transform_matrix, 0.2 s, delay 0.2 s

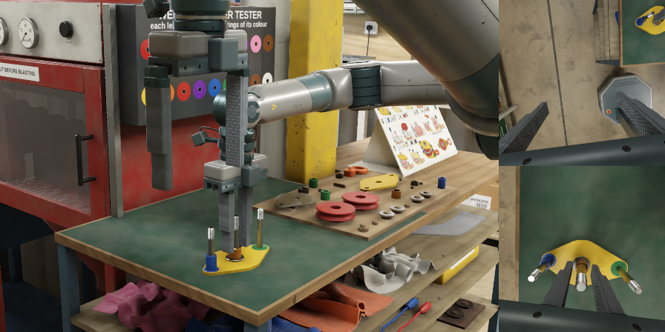R 591 100 39, 0 0 -100, -8 -100 0, 34. L 409 419 282, 0 0 -100, 0 -100 0, 128. Base. Camera -68 985 474, 56 -79 -25, -81 -58 2
right matrix: 0.996 -0.084 0.001 0.591 -0.084 -0.996 -0.002 0.100 0.001 0.002 -1.000 0.039; gripper: 0.034
left matrix: 1.000 0.001 -0.001 0.409 0.001 -1.000 -0.002 0.419 -0.001 0.002 -1.000 0.282; gripper: 0.128
base: 0.000 0.000 0.000

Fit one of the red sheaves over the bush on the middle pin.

right matrix: 0.996 -0.093 0.001 0.589 -0.093 -0.996 -0.002 0.095 0.001 0.002 -1.000 0.118; gripper: 0.044
left matrix: 1.000 0.001 0.000 0.408 0.001 -1.000 0.000 0.418 0.000 0.000 -1.000 0.282
